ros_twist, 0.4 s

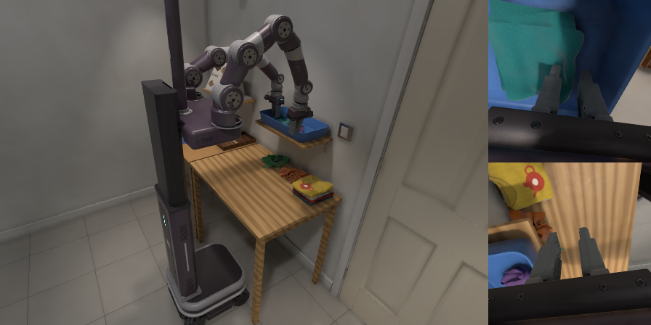R 424 -197 431, 1 10 -99, -100 1 -1, 27. L 606 175 365, 6 0 -100, -1 100 0, 25. Base. Camera -425 -1085 951, 46 73 -50, 85 -53 2

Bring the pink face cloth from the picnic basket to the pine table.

right_twist: {linear: {x: -0.001, y: -0.001, z: 0.000}, angular: {x: 0.00, y: 0.00, z: 0.00}}
right_gripper: {position: 0.027}
left_twist: {linear: {x: -0.032, y: -0.034, z: 0.111}, angular: {x: -0.01, y: -0.18, z: 0.00}}
left_gripper: {position: 0.053}
cmd_vel: {linear: {x: 0.000, y: 0.000}, angular: {z: 0.000}}
